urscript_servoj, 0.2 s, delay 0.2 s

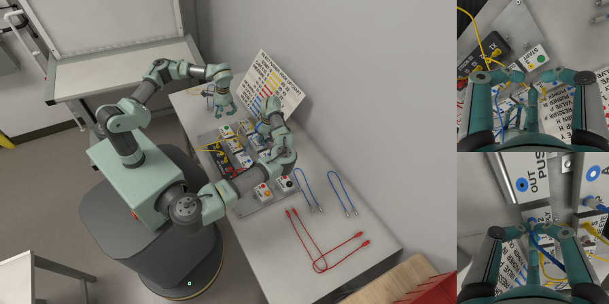R joints 88 16 -92 69 -123 103 83, 596 -80 70, 0 3 -100, -46 89 2, 7, tips 0 -12 145, 8 6 144, -10 7 145. L joints 92 28 -83 94 -129 122 89, 520 125 160, 0 0 -100, 42 91 0, 29, tips 0 22 133, 19 -11 133, -20 -11 133. Torso joints 328. Base. Camera -60 -489 1044, 41 40 -82, 71 -71 0
servoj([1.5308, 0.2828, -1.6014, 1.2028, -2.1432, 1.8050, 1.4475]) # right
rq_move(242) # right
set_thumb([0.000, -0.012, 0.145]) # right
set_index([0.008, 0.006, 0.144]) # right
set_middle([-0.010, 0.007, 0.145]) # right
servoj([1.6096, 0.4941, -1.4409, 1.6416, -2.2580, 2.1250, 1.5581]) # left
rq_move(203) # left
set_thumb([0.000, 0.022, 0.133]) # left
set_index([0.019, -0.011, 0.133]) # left
set_middle([-0.020, -0.011, 0.133]) # left
set_torso([0.328])
set_base([0.000, 0.000, 0.0000])

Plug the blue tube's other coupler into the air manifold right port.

servoj([1.5174, 0.2760, -1.6025, 1.1923, -2.1477, 1.7916, 1.4498]) # right
rq_move(248) # right
set_thumb([0.000, 0.004, 0.136]) # right
set_index([-0.011, -0.007, 0.130]) # right
set_middle([0.011, -0.006, 0.130]) # right
servoj([1.6096, 0.4939, -1.4412, 1.6401, -2.2579, 2.1247, 1.5571]) # left
set_middle([-0.020, -0.011, 0.132]) # left
